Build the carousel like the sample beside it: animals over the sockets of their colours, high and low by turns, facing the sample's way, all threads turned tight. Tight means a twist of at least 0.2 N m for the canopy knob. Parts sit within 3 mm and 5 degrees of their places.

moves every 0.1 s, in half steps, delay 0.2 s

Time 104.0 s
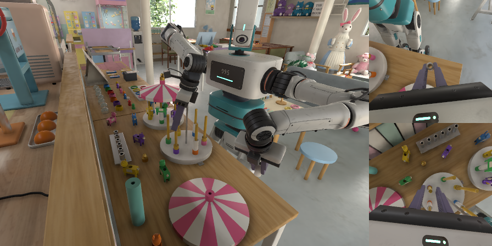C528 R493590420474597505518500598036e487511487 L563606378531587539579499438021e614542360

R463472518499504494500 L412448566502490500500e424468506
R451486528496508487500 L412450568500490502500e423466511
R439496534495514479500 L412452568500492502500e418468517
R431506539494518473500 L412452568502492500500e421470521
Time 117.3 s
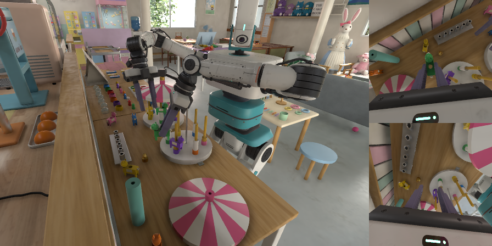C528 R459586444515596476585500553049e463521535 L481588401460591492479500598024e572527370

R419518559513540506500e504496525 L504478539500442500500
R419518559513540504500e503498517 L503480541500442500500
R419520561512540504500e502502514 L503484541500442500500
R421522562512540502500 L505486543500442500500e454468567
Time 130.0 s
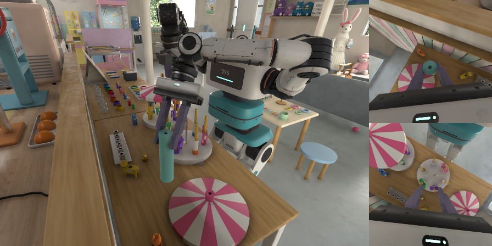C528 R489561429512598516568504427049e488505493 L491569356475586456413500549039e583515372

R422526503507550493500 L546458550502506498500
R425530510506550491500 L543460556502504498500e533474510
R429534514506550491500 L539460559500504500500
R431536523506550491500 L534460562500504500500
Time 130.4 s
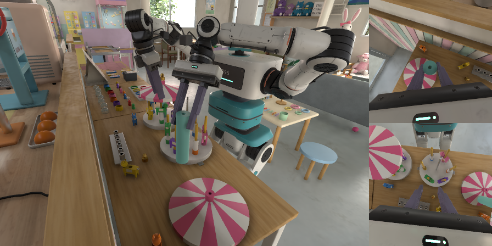C528 R473566429523596515536506407049e483516488 L502560367473586457415499553039e592510373

R434538530504550490500 L530460564500506498500
R439540536502550490500 L523460567500506498500
R444540541500550490500 L517460570500506500500
R450540546500548490500e457502574 L512462571500504500500
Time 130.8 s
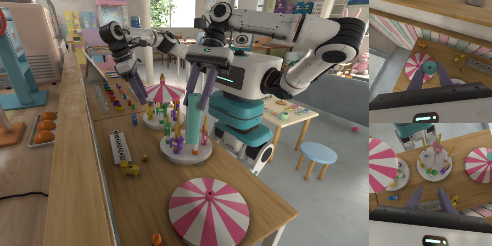C528 R458574435535593507499508400049e474523494 L509552380472586458417500556039e595505376

R455540551500548490500e457504586 L508464574500504500500
R460538556498550489500e457510602 L502466575500506500500
R463538561496550489500e463514611 L496468574502506500500
R465534561496550489500e471522615 L492468574502504498500
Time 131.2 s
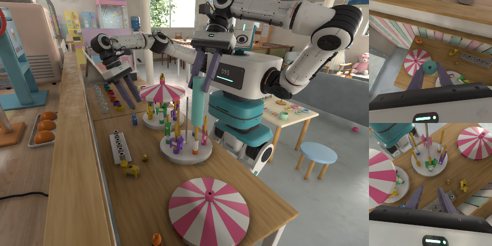C528 R447583445543590492464509407049e464525513 L511544396470586459419500559039e592498383

R469534564494550489500 L489470575500504500500
R470536568493548491500 L485472577500506500500
R474534571493546493500e500530620 L483474576500504500500
R475536575493544493500 L484478572500502500500
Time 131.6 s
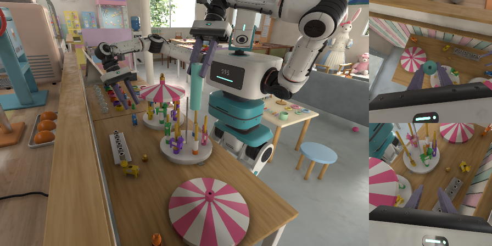C528 R440591459543585472432510427049e460529538 L509537412469586460421500562039e586492392

R474538583493540493500 L483484566500502500500
R475540587495532495500 L485490556e481484543
R477542587496522497500e525546583 L487498544
R481540578498514498500 L490504533500502502500
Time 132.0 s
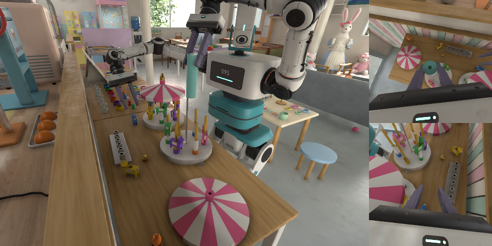C528 R434599476536581454413511451049e463537563 L506533428469587461423500563039e579488403

R486534560498508498500 L492510521
R493524539 L496510512
R496516524 L499510506
R496508512
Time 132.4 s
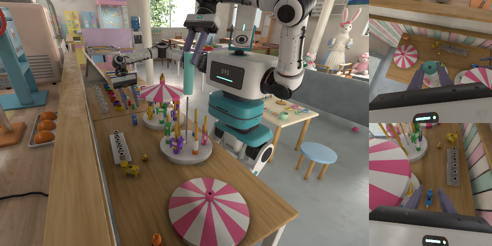C528 R431607491532580449409511460049e467544573 L504534434467586461423500564039e577487407

hold
L500500500
hold
hold
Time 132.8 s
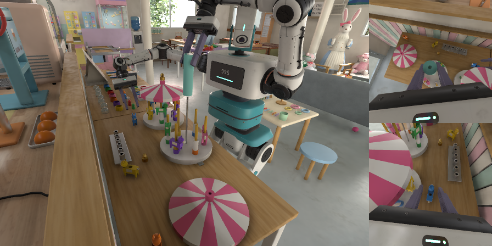C528 R430609493533580449409512460049e467544573 L504535435468586461423500564039e577487407

hold
R502502500 L502508502
R502504500 L501516504
R500508500 L499518504
R500512500 L500518502
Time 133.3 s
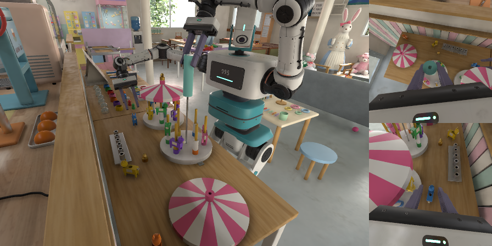C528 R431609493532580450409512460049e467544573 L504537435467586461423500564039e577487406

R502518500 L500528500
R502520500 L500540500
R500522500500498500500 L500554500
R500524500 L500564500
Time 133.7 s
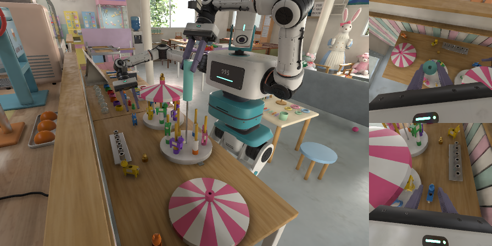C528 R431612493533580450409512460049e467545573 L504543435467586461423500564039e575488405

R502524500 L500568500
R502524500 L500568500
R500524500 L500566500
R500524500 L500566500
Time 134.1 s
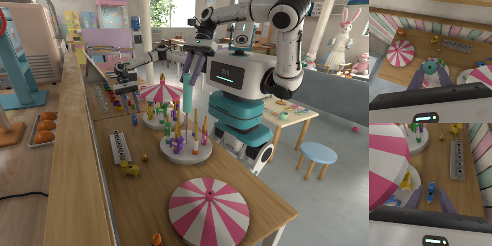C528 R431617493533580450410512459049e466546572 L504558435467586461423500564039e572491403

R500522500 L500568500
R500522500 L502568500
R498522500 L502568500e479510507
R500520500 L500568500
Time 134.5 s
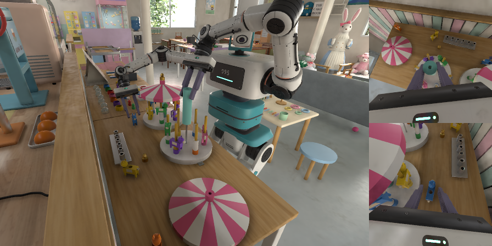C528 R431623493533580450410512459049e466548571 L504573435467586461423500564039e567494402

R500516500 L500568498
R500512500 L500566498
R500510500 L500562498
R500508500 L500556500
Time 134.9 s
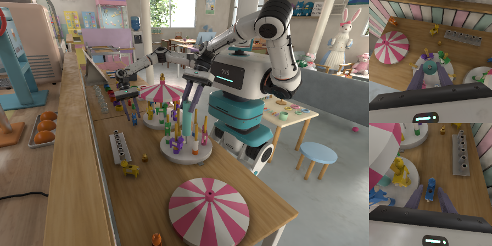C528 R431626493533580450410512459049e465549571 L504587435467586461423500564039e562497404

L500542500
R500502500 L500524500
hold
L500502500
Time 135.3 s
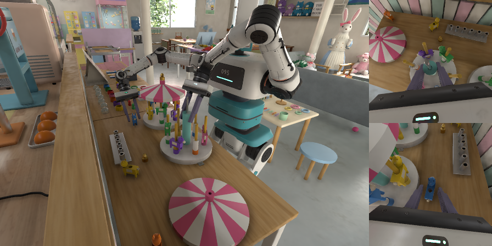C528 R431627493533580450410512459049e465549570 L504597435468586461423500564039e557500405

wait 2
R500500500500500500460 L500500500500500500514
R500500500500500500460
R500500500500500500460
R500500500500500500465
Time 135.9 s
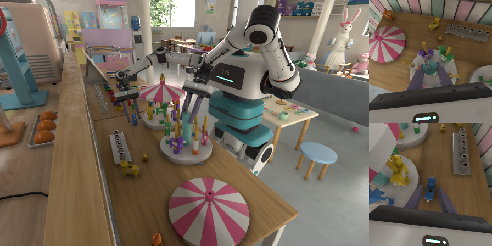C528 R431627493533580450410512459035e465549570 L504597435468586461423500564039e557500405

hold
hold
R500494500 L500496500
R500482500 L500490500
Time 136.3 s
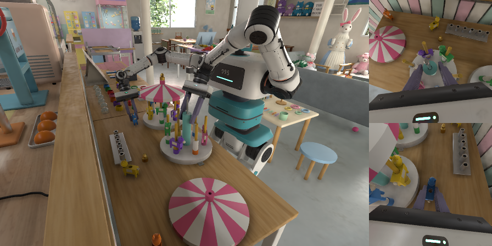C528 R431627493533580450410512459024e465549570 L504597435468586461423500564053e557500405

R500456500 L500476500
R500430500 L500462500
R500404498e509470510 L500444498
R502388498e509466508 L500430500
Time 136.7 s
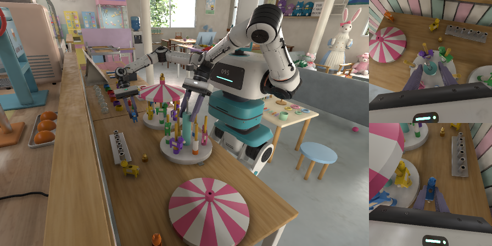C528 R431619493533580450409511459024e466547572 L504592435467586461423500564053e559499404

R504382499500498500500e506470503 L502420500
R507386497500496500500e503470496 L500416500
R513398492502490498500e498470486 L500422500
R522416488502484498500e495470479 L500436498
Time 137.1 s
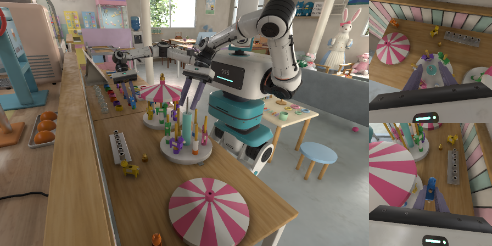C528 R432594493533580450410511458024e468540574 L504575435467586461423500564053e567494403

R536434482502476498500e492470472 L499452494
R551442474502468498500e490468464 L496466487500498500500
R564450468504460499500 L496478475500498500496
R571454465504454499500 L494488463500498500500
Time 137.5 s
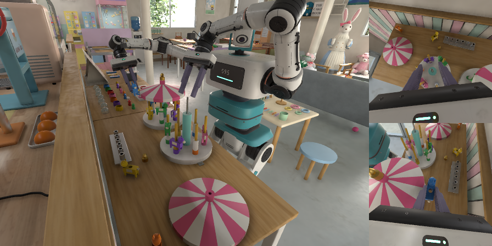C528 R439578489541581458419512443024e466533567 L503564434468586461423500564053e571492402

R575458464504450499500 L492498448500496500500
R577462462504450501500 L489506435500494500500
R577466462504450501500 L489512423502490500500
R575466464504450501500 L487514419502488502500
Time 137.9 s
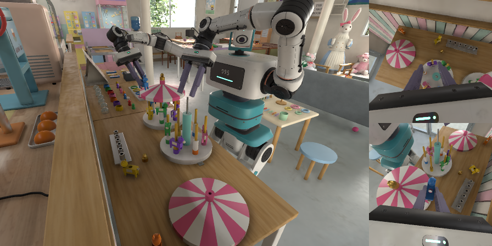C528 R455569481553582478444515419024e464527555 L502563423469587461421500562049e574494396

R573470466504448501500 L488518417502486502500e516518466
R570474469504446501500 L489520419502482500500e513516472
R563480474504448501500 L489522421504480501500e509520473
R550488480502454500500 L489524421504482503500
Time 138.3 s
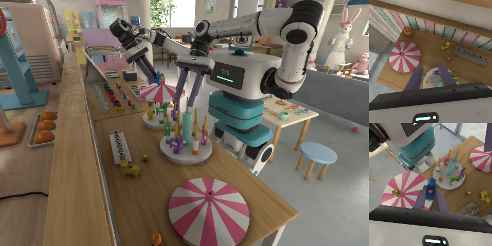C528 R471562474555583503480517404024e463520540 L499567405473587459415498552049e577499388

R534498489500456500500e508486453 L489524421502482502500
R518510499498456500500e511482461 L489526421502482502500
R510518504496450497500e518472463 L489526423502482502500
R510522504496440497500e526466456 L489526423504480503500
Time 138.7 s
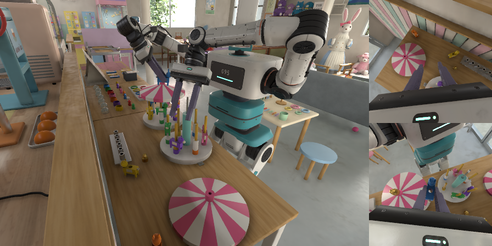C528 R479562472550583522514518403024e465517528 L497572388478588458408496540049e578504382

R516522503496432499500e527468450 L489526423504480503500
R518520499496430499500e526474452 L489528421502482502500
R523520496496430497500e524482453 L489528421502482502500
R528518492497432495500e524486455 L489528423502482502500
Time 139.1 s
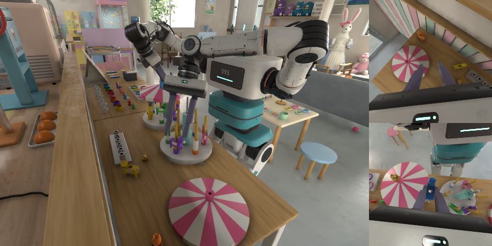C528 R483566472536584542558515420024e470510518 L494578371483589458404494526049e577509378

R530516489499434494500e534476455 L489528423502482502500
R533512487499434494500e546466455 L488528425501482504500
R535512486499434494500e543470459 L489528423501480504500
R535512484499434494500e545474461 L490530423501480504500
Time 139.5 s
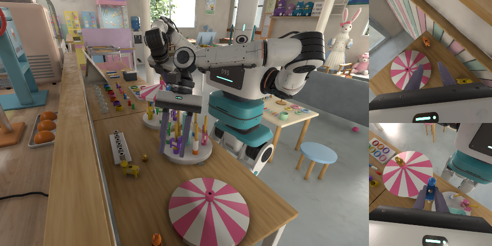C528 R489570470514583554591511459024e478505508 L492585354487590457401492512049e575515375

R537512482501436494500e545478463 L488530425501482504500
R540512480501436494500e550476466 L488532425501482504500
R538512478503436494500e546480467 L488534425502484502500
R540512478503436494500e548482469 L488536425502484502500
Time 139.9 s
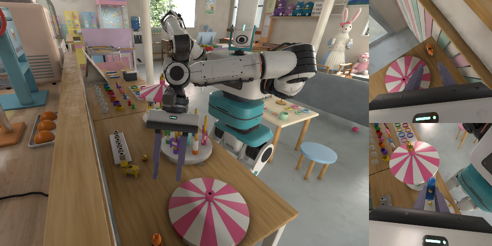C528 R497572466489582556599508508024e488500500 L490591337491590458401489497049e570522374

R540514476503436494500e551482474 L488538427501486504500
R540516476505438497500e543490475 L488540427499490504500
R540520476505440497500e531498475 L489540435498494502500
R538526476505442497500e525504474 L488540449498496502500
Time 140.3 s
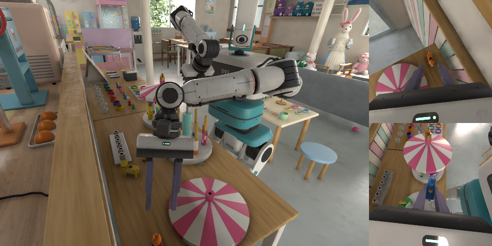C528 R506576461466581547584504553024e499496494 L488600321494591458402488487049e562532374

R532526479505450497500e520506477 L492534464
R525522484502464498500 L496526477
R518516491500476498500 L496520487
R511510496500486498500 L497512495500500500500
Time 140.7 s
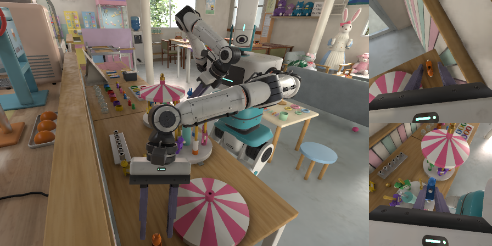C528 R513581457452580535559501581024e504497489 L486607313495591458402487485049e556541376

R505506497500494500500 L498508498
hold
R500500500
hold
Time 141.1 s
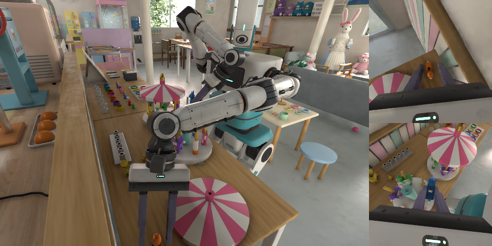C528 R514582456450581531553500585024e504498488 L486609312495591458402487485049e555543377

hold
hold
Re492506497
Re481516493
Re473524489
